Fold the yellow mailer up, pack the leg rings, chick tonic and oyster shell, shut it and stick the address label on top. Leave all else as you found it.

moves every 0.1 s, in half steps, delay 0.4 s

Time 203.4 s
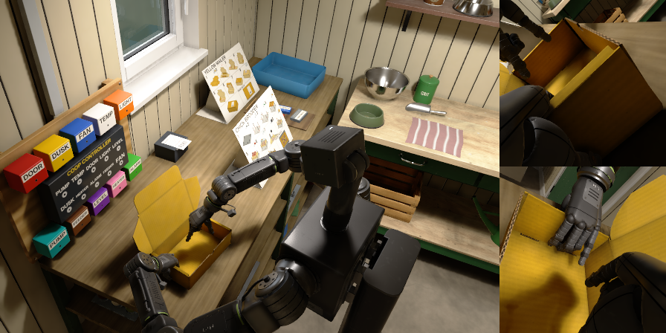C539 R471780493500600500412500453052t525499606i513590603m505536568r492533557l482532550e557721537 L449796462507599510445512418006t512470605i517452605m502452603r489452602l474406582e466749375

Rt488513493i500501499l494527486
Rt495499502i496485512m499488507r500500499
Rt495486509i492459523m499451515r501474513l501489507
Rt488474510i493436519m501421492r504433504l508457512
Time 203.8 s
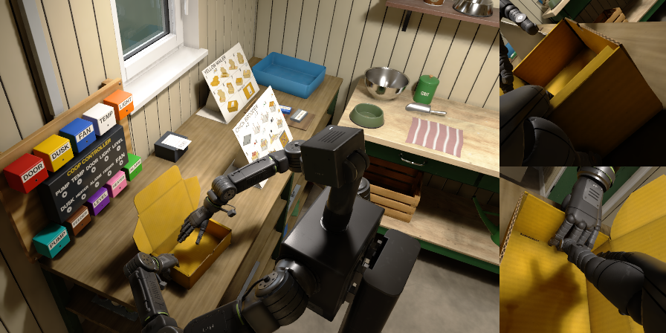C539 R471780493500600500412500453028t559578567i521617586m504620594r486608594l468585585e557721537 L449796462507599510445512418006t512470605i517452605m502452603r489452602l474406582e466749375

Rt478464504i497437508m502430464r506424471l515436490
Rt476465496i501460499m500461459r504447457l513447469
Rt481475494i500485497m500489475r502482468l511475468
Rt490488497i500495499m501497493l504496483
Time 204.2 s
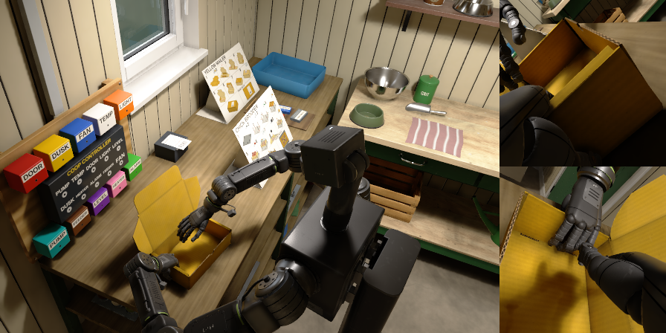C539 R471780493500600500412500453003t546578571i516593602m503593605r486601596l466593580e557721537 L449796462507599510445512418006t512470605i517452605m502452603r489452602l474406582e466749375

Rt495496498m501500497r500500495l501499495
R500494492501502501500t499499499l500500496
R497484477499506504500t498499499i500499500e493494499
R492472455497512511500t498499499e487496496
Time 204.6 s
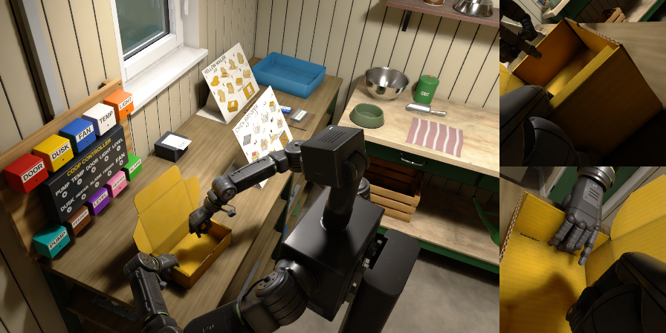C539 R471780493500600500412500453000t522540570i514543605m505537564r491534560l481532556e557721537 L449796462507599510445512418006t512470605i517452604m502452603r489452602l474406582e466749375

R485458428494520517500
R482452405493526524500
R482456394491530528500
R485470388490532530500
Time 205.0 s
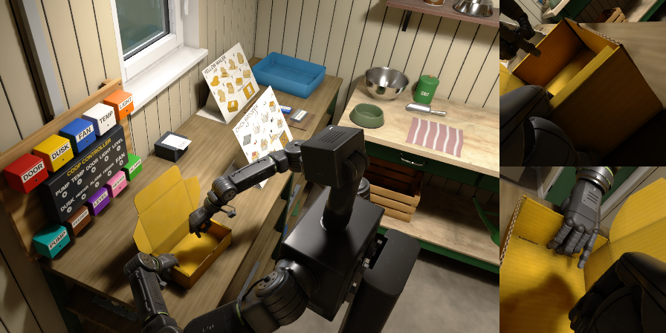C539 R471778491499600500411499455000t519538568i514541605m506537562r491534556l481532551e557721537 L449796462507599510445512418006t512470605i517452604m502452603r489452601l474406582e466749375

R488484388490534530500
R487498395491532528500
R479514411493526524500
R475530435494516517500
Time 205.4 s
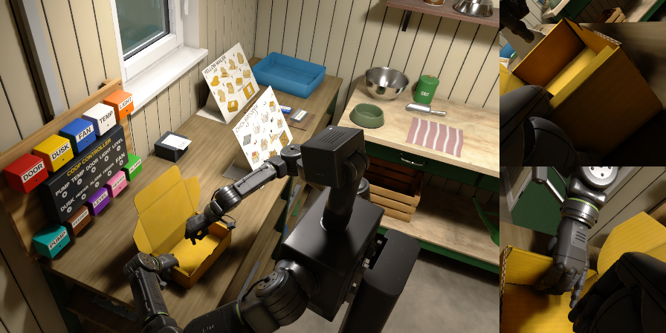C539 R467771476485599497406485468000t518537568i515540604m506537562r491534556l481532551e553724534 L449796462507599510445512418006t512470605i517452605m502452603r489452602l474406582e466749375

R480542463497508508500
R492546483e497526477
R499542496
R503534500
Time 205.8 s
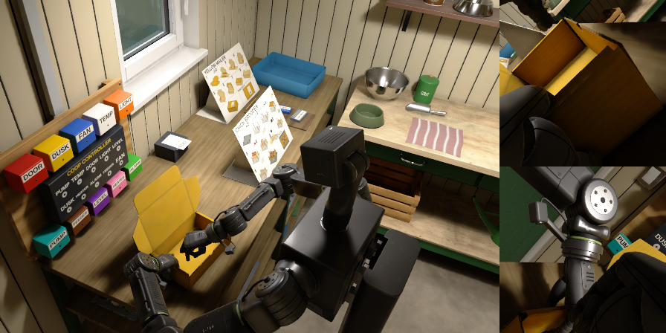C539 R464771459470595496406470486000t518537568i515540604m506537562r491534556l481532551e547738524 L449796461507599510445512418006t512470605i517452605m502452603r489452602l474406582e466749375

R504530501
R506532503
R504536504i500501500
R503536503
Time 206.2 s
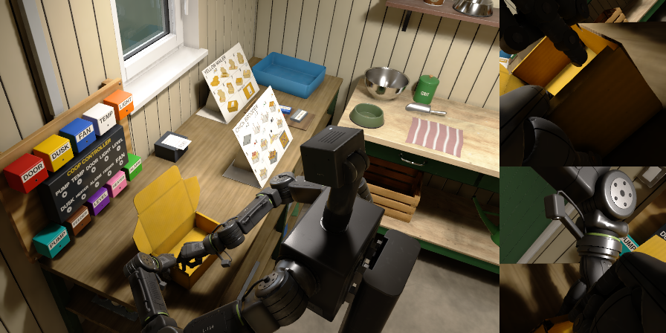C539 R462778455468595496406468488000t518537568i515540604m506537562r491534556l481532551e546744519 L449796461507599510445512418006t512470605i517452604m502452603r489452601l474406582e466749375

R500534503i500498500 Lt503492498
Lt503494499
hold
hold
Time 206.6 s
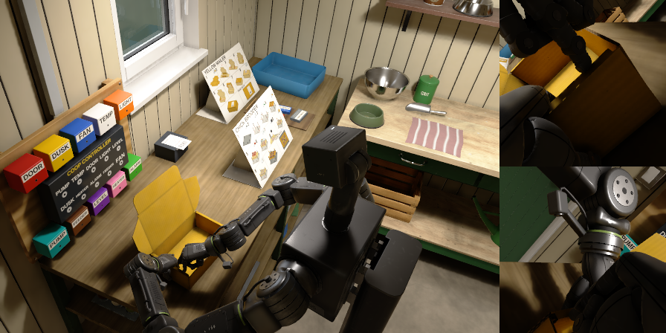C539 R462779456466594496407466488000t518537568i514542605m506537562r491534556l481532551e547745519 L450796461506599510445512417006t512470605i517452605m502452603r489452602l474406582e466749375

Ri501496499 Lt501501500i500498500m500498500r500498500
Lt503504500i499498500
Ri501495498 Lt505506501
Lt505508501i499498500m500498500r501497500
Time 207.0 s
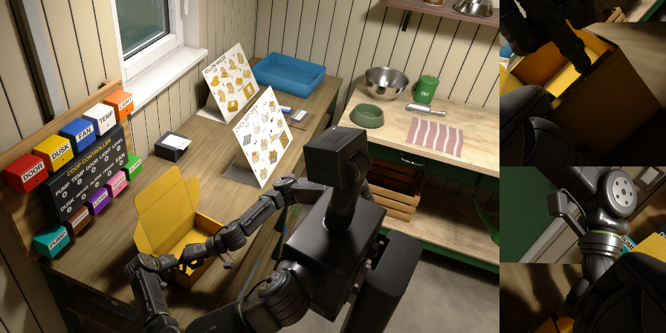C539 R463779455465594495407465488000t518537568i514543606m506537562r491534556l481532551e548745519 L450796461506599510445512417006t512471606i517452604m502452603r489453601l474406582e466749375

Ri501494498 Lt501506500i500498500m501498500r500497501
Ri501495498 Lt498502500i500497501m501497501r501496501
Ri501494498 Lt497501499i500496501m501496502r501496501
R499534501 Lt498502499i500496501m501496502r501496501
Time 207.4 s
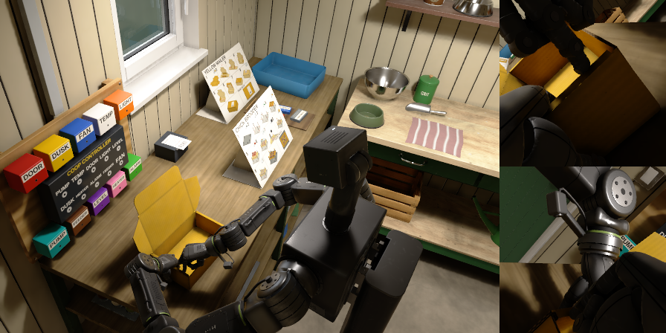C539 R463779455465594495407465488000t518537568i514543606m506537562r491534556l481532551e548746519 L450796461506599510445512417013t516476606i516451604m502450603r489451601l474406582e466749375

Ri501494498 Lt499502499i500496501m500496501r501496501
Ri501493498 Lt499503500i500496501m500496501r500496501
Lt499505500i500496501r500497500
Ri502491497 Lm500496501r500497500
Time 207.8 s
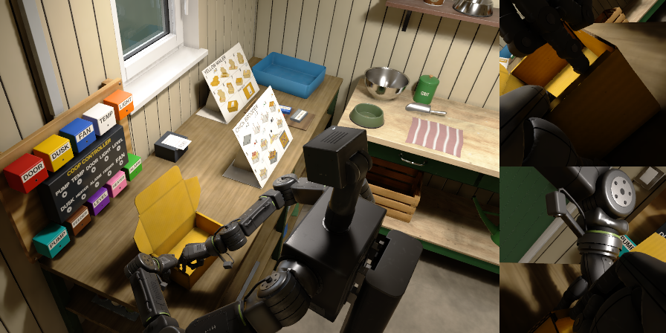C539 R463779455465594495407465488000t518537568i514543605m506537562r491534556l481532551e548746519 L450796461506599510445512417020t515479606i516447605m503446604r490446602l474406582e466749375

Lt500504499i501498500r500497500
Lt500504499i501498500m500497500r500497500
Lt499504499m500497500r500497500
Ri501491497 Lt499505500i500497500m500497500r500497500
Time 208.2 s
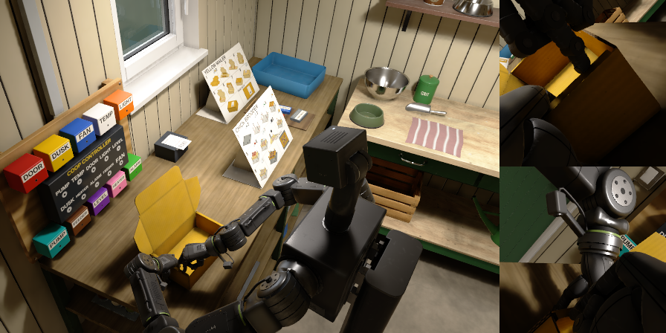C539 R462780456465594495407465488000t518537568i514542605m506537562r491534556l481532551e548746519 L450796461506599510445512417029t514484606i516442607m503442605r490442603l474406582e466749375

L497500497m500497500r500496500
Lt500502500i500497500m500497500
Li500497500m500497500r500496500
Li500497500m500496500r500496500
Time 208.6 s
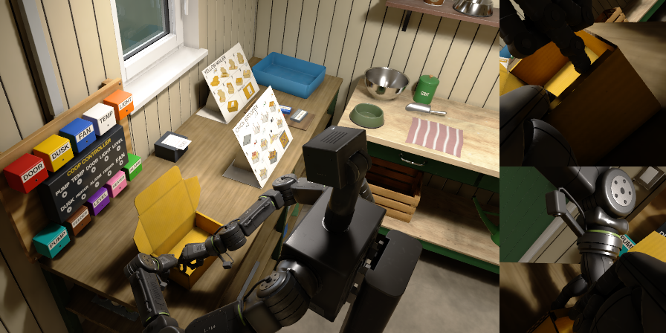C539 R462780456465594495407465488000t518537568i515542605m506537562r491534556l481532551e548746519 L450797461507599510445512417037t513488605i517440607m503438606r490438603l474406582e466749375

Ri501491496 Li500497500
Ri501490496 Li500497500m500496500r500497500
Li500497500m500496500r500497500
L497502500i500497500r500497500
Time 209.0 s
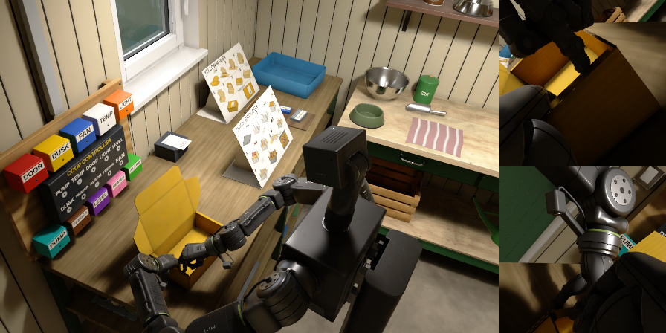C539 R462780456465594495407465488000t518537568i515542605m506537562r491534556l481532551e548746519 L450796461506599510445512417043t513491605i517436607m503435606r490434603l474406582e466749375

R501538501 Lm500497500r500497500
R501544501i502489496 Li500498500m500497500
R503548503 Li500498500m500497500r500498499
Ri502488495 Lm500497500r499498499
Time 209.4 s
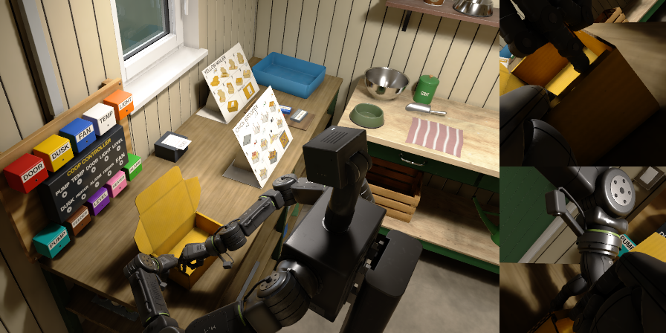C539 R462779456465594495407465488000t518537568i514542605m506537562r491534556l481532551e548746519 L450796461506599510445512417047t513491605i517433607m503430606r490430603l474406582e466749375

Ri502489496 Li500498500m500497500r499498499
Lr500497500
Ri502488495 Li500498500r500497500
hold
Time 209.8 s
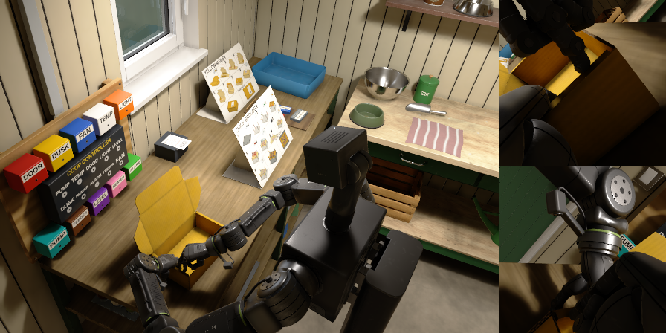C539 R463780456465593495407464488000t518537568i514542605m506537562r491534556l481532551e548746519 L450796461506599510445512417050t513491605i517430607m503426606r490427603l474406582e466749375

R499540501i502487495 L497498500i501495499
R494520500i503485493 L496484499i500496499
R493496501e484484501 L494464500
R506470511i503484493e493472518 L493430499
R525448523i503486493e507464533 L497402497e472454483
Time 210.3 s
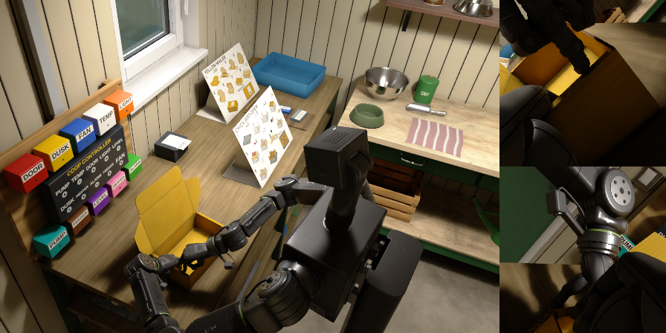C539 R463780456464593495408464488000t518537568i514544606m506537562r491534556l481532551e548746519 L450796461506599510445512417053t513491605i517428607m503424606r490423602l474406582e466749375

R538434527i500497499e518462538 L504398496e468444481
R538444524i499505503e518468533 L507414496e473450487
R524468516i499506504 L506448497
Ri499504502
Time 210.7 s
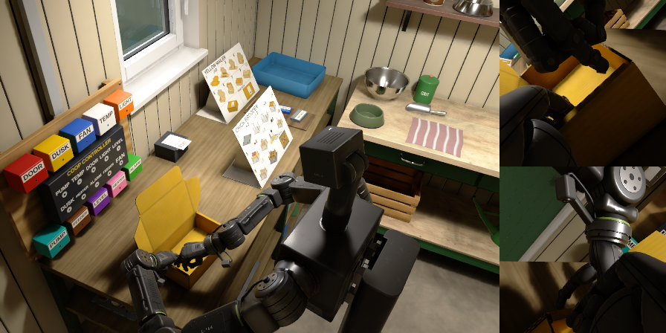C539 R462778457467594496406467488000t518537568i516531600m506537562r491534556l481532551e547744519 L448789461507599510445512417055t513491605i517424606m503424606r490423602l474406582e465748374

R501498504i499504502
Ri500501501
Ri499502501
hold
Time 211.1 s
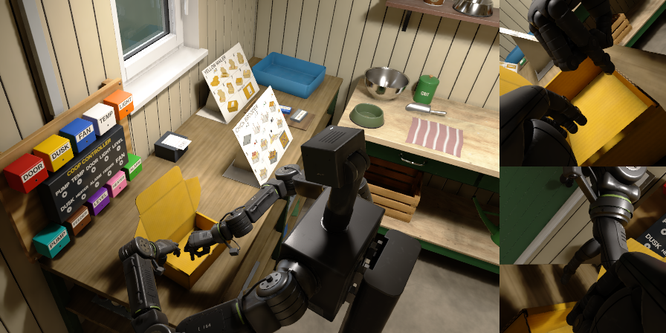C539 R468769460468595496406467488000t518537568i516536603m506537562r491534556l481532551e550739525 L449776460506599510445512417055t513491605i517424606m503424606r490423602l474406582e461740371

Ri499502501
R503500500
R504500501 L504500501
hold
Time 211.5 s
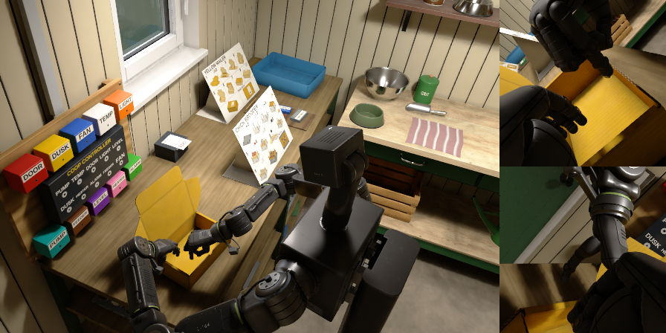C539 R467769461468595496406468488000t518537568i515539604m506537562r491534556l481532551e550739525 L449776460507599510445512417055t513491605i517424606m503424606r490423602l474406582e460739371

hold
hold
hold
R514494509501494499500 L506496494
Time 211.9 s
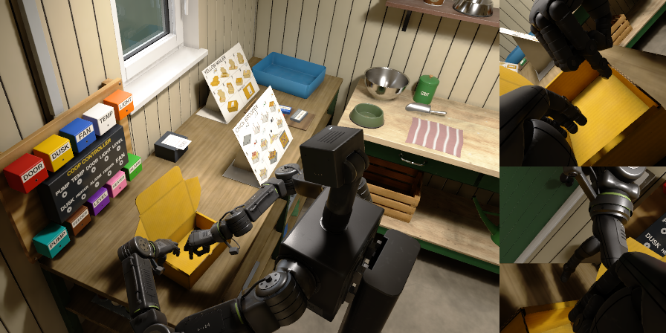C539 R467769461468595496406468488000t518537568i514540605m506537562r491534556l481532551e550739525 L449776460507599510445512417055t513491605i517424606m503424606r490423602l474406582e460739371

R530490521501488496500 L510494487500496500500
R553482537506476492500 L517486472500492500500
R570476551506468489500 L523482461500488500500
R583470559509462486500 L530476448500486500500
R586468561509460486500e580406564 L532472441500484500500
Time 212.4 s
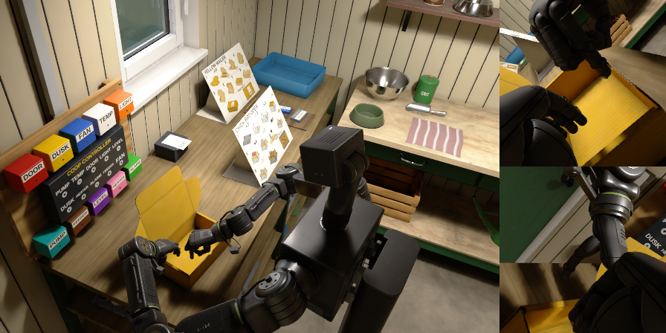C539 R468769461468595496406468487000t518537568i514540605m506537562r491534556l481532551e551739526 L449776460507599510445512417055t513491605i517424606m503424606r490423602l474406582e461739371

R587468563509458486500 L533470437497482500500
R587468563507458484500 L532470435497482500500
R586468564509458483500 L533472437499482499500
R586468561509458483500 L533472437500482500500
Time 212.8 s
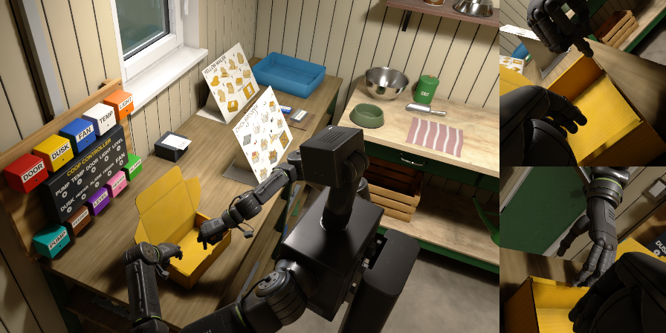C539 R480765470475597495408475469000t518537568i514540605m506537562r491534556l481532551e560730535 L453773453506599511451512414055t513491605i517424606m503424606r490423602l474406582e462738362

R586468561507458484500 L533470437500482500500
R586468561507458484500 L533472437499482499500
R586468561507458484500 L532474441499484499500
R583470559509460486500 L529476446499486499500
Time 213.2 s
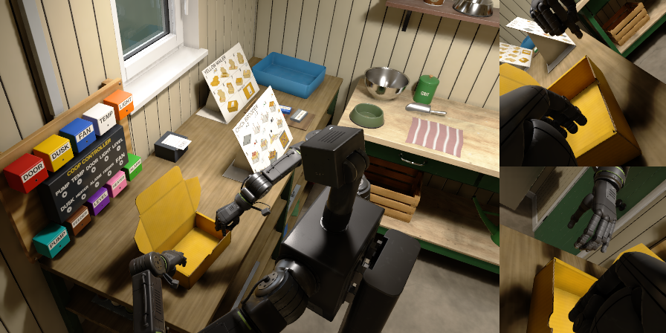C539 R495760480485599495417485446000t518537568i514540605m506537562r491534556l481532551e575714543 L458768442504599510461511409055t513491605i517424606m503424606r490423602l474406582e465733349

R570474549507466487500 L522480459497488500500
R555480536506472489500 L516486470
R532488521 L510494485500496500500
hold
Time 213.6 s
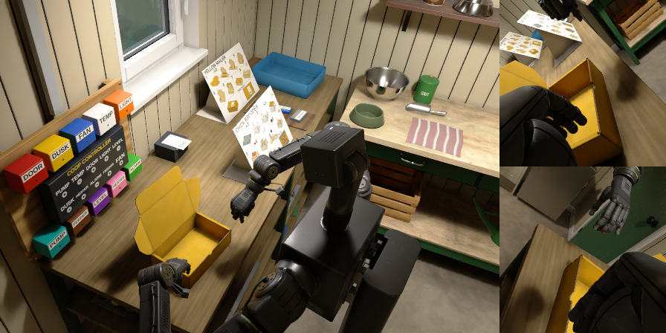C539 R509755491494600497431494428000t518537568i514540605m506537562r491534556l481532551e589706545 L463763432503599511470511405055t513491605i517424606m503424606r490423602l474406582e469724336

R506498503
hold
L501498499
hold
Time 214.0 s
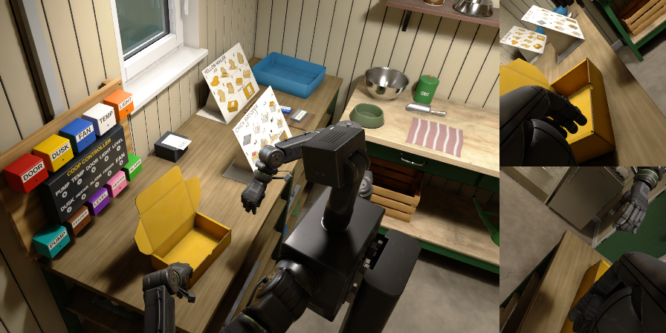C539 R518752497499600500443499418000t518537568i514540605m506537562r491534556l481532551e598704545 L465761428503599510475510404055t513491605i517424606m503424606r490423602l474406582e473716329

Rt500500502i500503501m500500501
Rt499498515i499515503m499500510
Rt497484532i501531504m498510528
Rt496464534i502537501m499535540l501500500
Rt496456521i505530498m500546532
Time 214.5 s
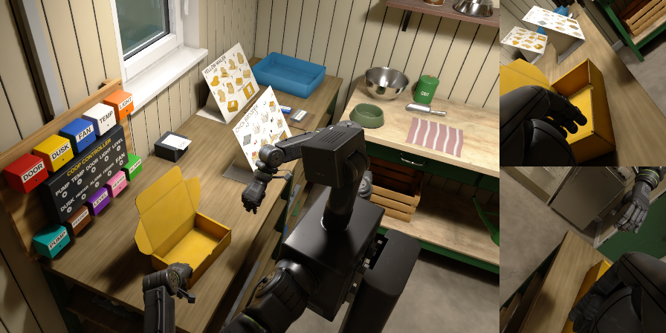C539 R518752497500600500443500418000t518537568i514540605m506537562r491534556l481532551e598704545 L465761427503599510475511404055t513491605i517424606m503424606r490423602l474406582e473716329

Rt498468506i505521496m501542515
Rt499484499i504512497m502524502
Rt500493498m501511499
hold
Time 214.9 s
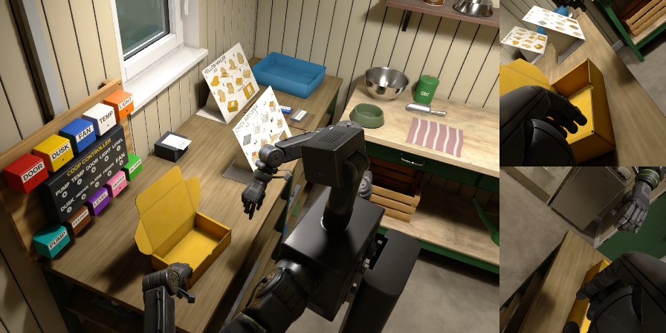C539 R518752497500600500443500418036t514515603i515573608m504555599r491534556l482532551e598704545 L465761427503599510475511404055t513491605i517424606m503424606r490423602l474406582e473716329

hold
B500499500
B500495501
B501489503
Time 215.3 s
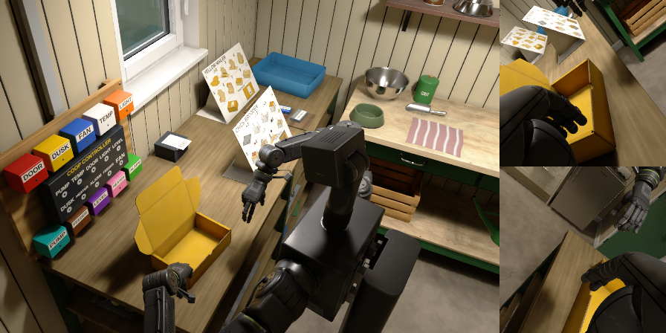C539 R518752497500600500443500418081t513491604i520588605m505589605r491534556l482532551e598704545 L465761427503599510475511404055t513491605i517424606m503424606r490423602l474406582e473716329

B501483504
B501478505
B501472507
B502467508
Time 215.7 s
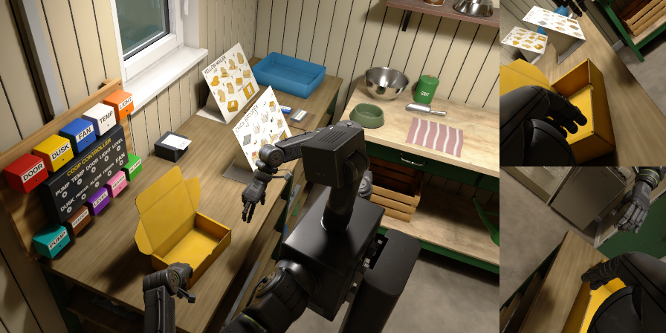C539 R518752498500600500443500418081t513489603i520589604m505590605r491534556l482532551e598704545 L466761428503599511475511404055t513491605i517424606m503424606r490423602l474406582e473716330

B502462509
B503457510
B503452512
B503448513
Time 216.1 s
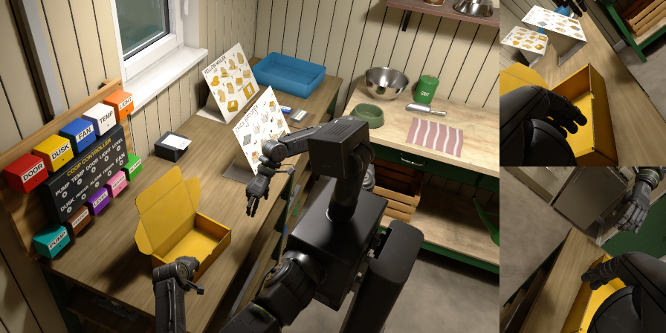C539 R522752505500600500444500417081t513489603i520589604m505590605r491534556l482532551e601704553 L471761435503599511477511403055t513491605i517424606m503424606r490423602l474406582e479716336

B503444514
B504440515
B504437515
B504434516
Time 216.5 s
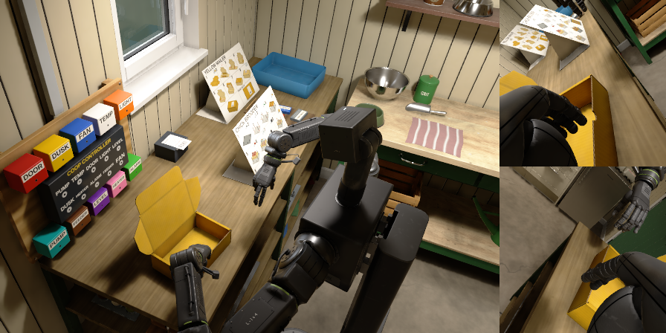C539 R529752520500600500447500415081t513489603i520589604m505590605r491534556l482532551e606704569 L479761447502599511480511403055t513491605i517424606m503424606r490423602l474406582e490716348

B505431516
B505429517
B505428518
B505427518
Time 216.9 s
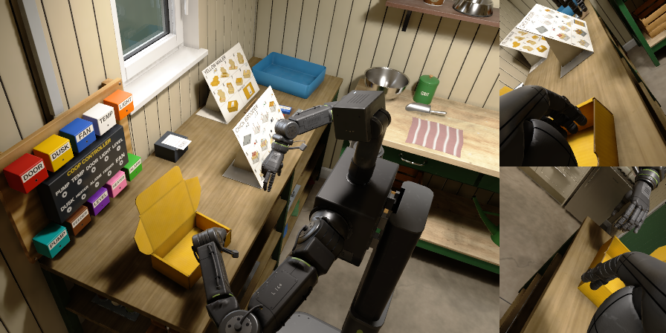C539 R537752539500600500451500413081t513489603i520589604m505590605r491534556l482532551e612704591 L491761465502599511484511402055t513491605i517424606m503424606r490423602l474406582e506716366

B505426518
B504426518
B504426518
B505426518
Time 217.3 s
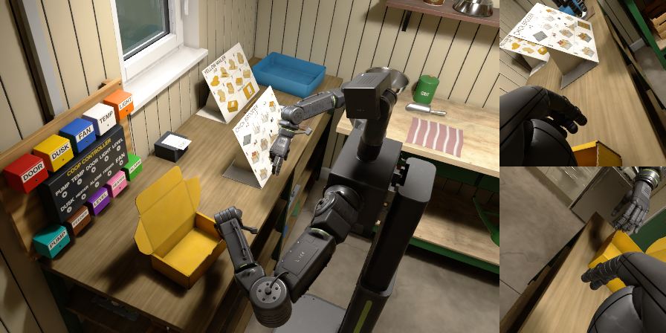C539 R546752563500600500455500411081t513489603i520589604m505590605r491534556l482532551e618704618 L504761487501599511489511401055t513491605i517424606m503424606r490423602l474406582e523716388

B505427518
B505429517
B504432516
B504434516
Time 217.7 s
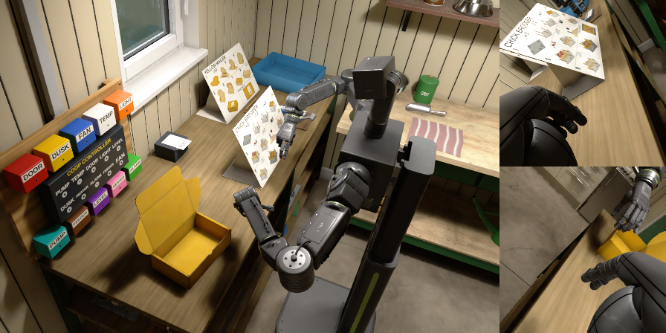C539 R554752589500600500460500408081t513489603i520589604m505590605r491534556l482532551e623704647 L516761510501599511494511401055t513491605i517424606m503424606r490423602l474406582e540716412

B504437516
B504440515
B504444513
B503447512
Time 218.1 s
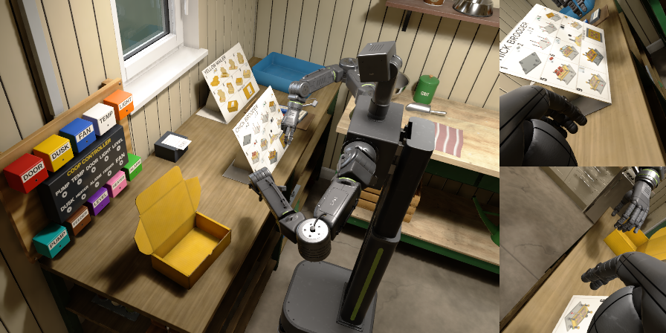C539 R560752613500600500464500407081t513489603i520589604m505590605r491534556l482532551e626704675 L526761533500599511499511401055t513491605i517424606m503424606r490423602l474406582e555716436

B503451512
B503456511
B502462510
B502467508
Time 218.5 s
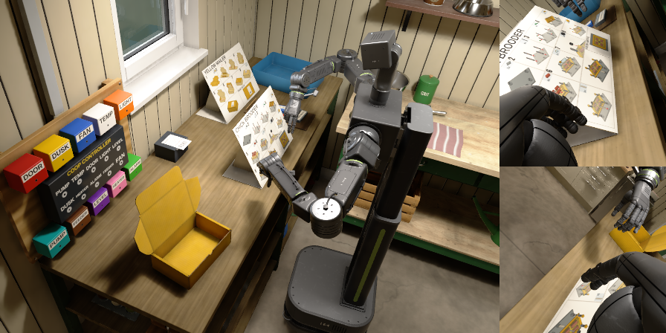C539 R565752634500600500468500405081t513489603i520589604m505590605r491534556l482532551e628704699 L534761552500599511503511401055t513491605i517424606m503424606r490423602l474406582e568716457

B501472507
B501477505
B501482504
B501488503
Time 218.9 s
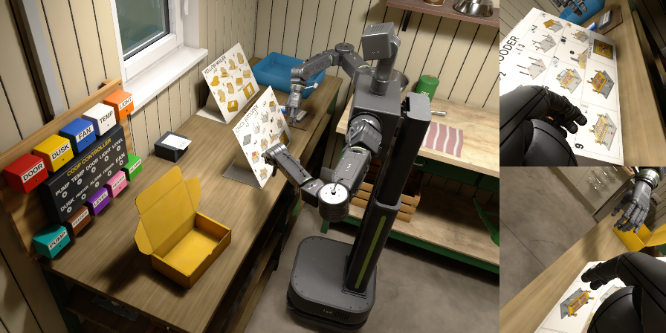C539 R567752649500600500471500404081t513489603i520589604m505590605r491534556l482532551e628704717 L539761566499599510506510401055t513491605i517424606m503424606r490423602l474406582e576716473

hold
hold
L501500493500500500500
L501500496
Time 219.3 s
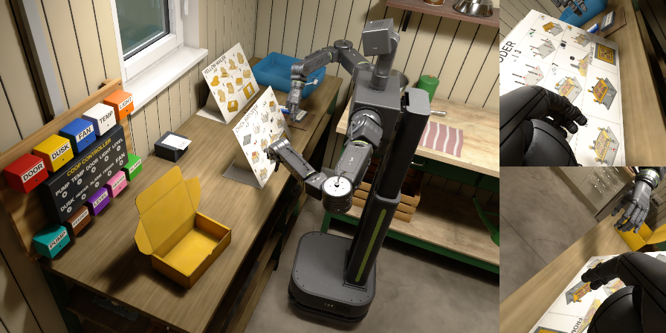C539 R569752656500600500473500404081t513489603i520589604m505590605r491534556l482532551e628704726 L541761573499599511508511401055t513491605i517424606m503424606r490423602l474406582e580716482

hold
hold
R508504523t500509502i500496501m500496500
R517506545500500503500i500495501m500495500
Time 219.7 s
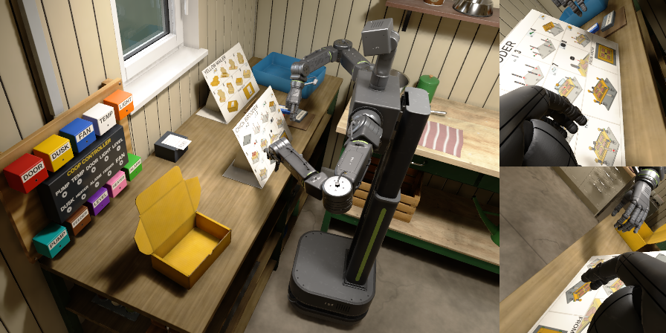C539 R568752656500600500473500404081t513489603i520589604m505590605r491534556l482532551e628704728 L541761573499599511508511401055t513491605i517424606m503424606r490423602l474406582e581716483

R528512579501500504500i500494500m500495500
R536516605503500506500t500503500i500495500m500495500
R540520623503502506500t500503500i500499500m500498500l500501499
R541522630503502506500t500516500i500494501m500492500r500500498l501501498
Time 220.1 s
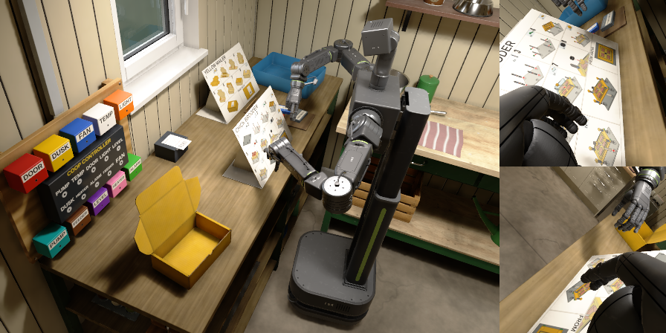C539 R569752658500600500473500404081t513493604i520586605m505588605r491534556l482532551e629704728 L541761573499599510508510401055t513491605i517424606m503424606r490423602l474406582e581716483

R540522632503502506500t500502500i500498500m500498500r501500500l501500500
R536524630503500506500t500496500i500500499
R527526627503500506500i500503499r500500501l500500501
R516530625504500507500i500502500
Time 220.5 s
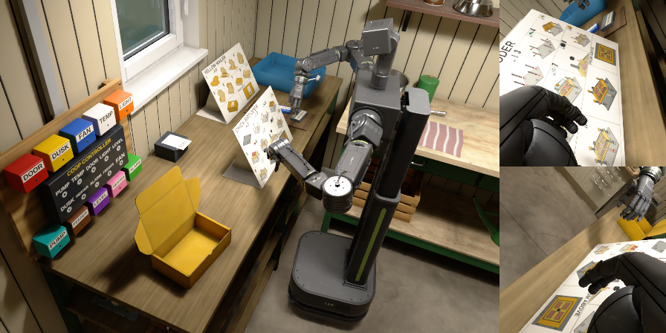C539 R574755676497600501472500404070t513499605i520581605m505583605r491534556l482533550e644704729 L541761573499599510508510401055t513491605i517424606m503424606r490423602l474406582e581716483

R501536623504502507500
R486540620504502507500
R469546617504502507500
R458550614503500509500
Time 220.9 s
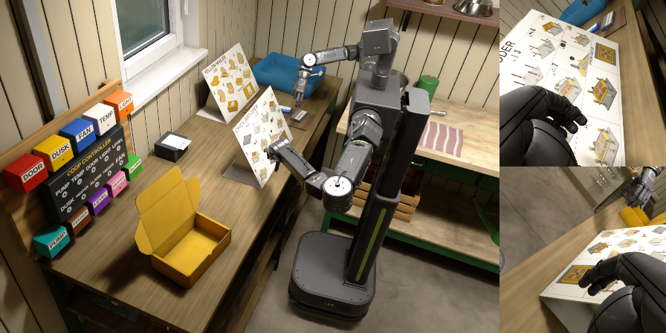C539 R579759697493600501472499404069t513499605i520580605m505581605r492534556l482533550e658703728 L541761573499599510508510401055t513491605i517424606m503424606r490423602l474406582e581716483

R448552613504500510500
R445554607504502510500e417520506
R456562583
R470566558506502506500
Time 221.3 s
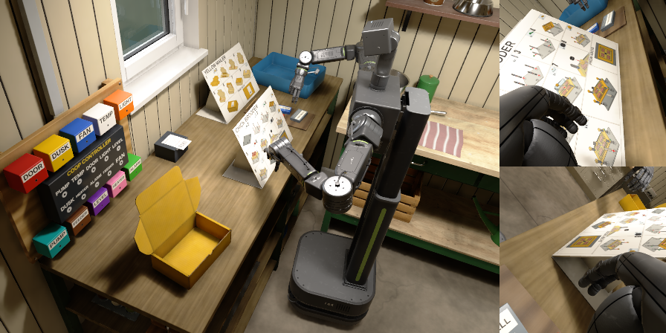C539 R577766718489599503471499404070t513498605i520581605m505581605r492534556l482533550e657704728 L541761573499599510508510401055t513491605i517424606m503424606r490423602l474406582e580716483

R484552530
hold
hold
hold
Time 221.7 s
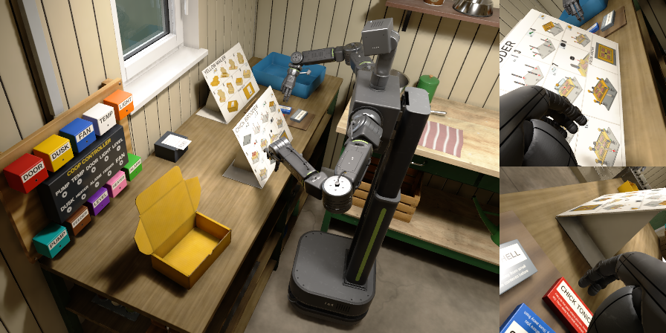C539 R568776735484599503471498404070t513498605i520581605m505581605r492534556l482533550e644708729 L541761574499599510508510401055t513491605i517424606m503424606r490423602l474406582e581716483

hold
hold
hold
hold
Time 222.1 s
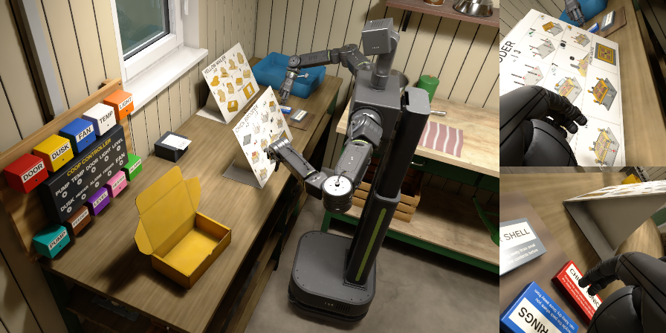C539 R567781738483598505471500404070t513498605i520581605m505581605r492534556l482533550e639710728 L541761573499599510508510401055t513491605i517424606m503424606r490423602l474406582e581716483

R500496497
hold
hold
R500498497
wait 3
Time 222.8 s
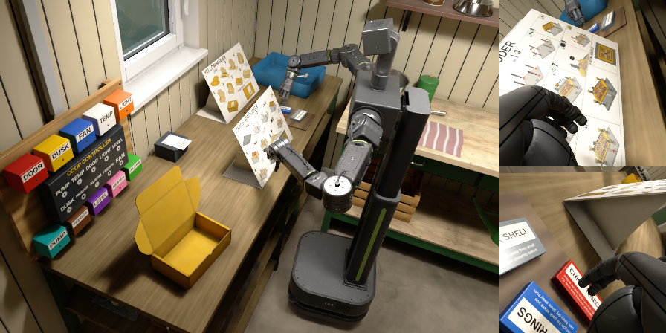C539 R567781737483598505470500404070t513498605i520581605m505581605r492534556l482533550e639710728 L541761573499599510508510401055t513491605i517424606m503424606r490423602l474406582e581716483

R501510499
R503524497
R503544497500498500500
R503558497
R501558496
R501550499
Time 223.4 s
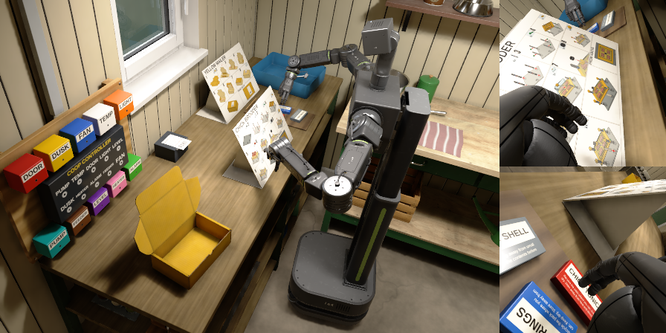C539 R566782737483598505470500404070t513498605i520581605m505581605r492534556l482533550e639710728 L541761573499599510508510401055t513491605i517424606m503424606r490423602l474406582e581716483

R501534499
R501524499
hold
hold
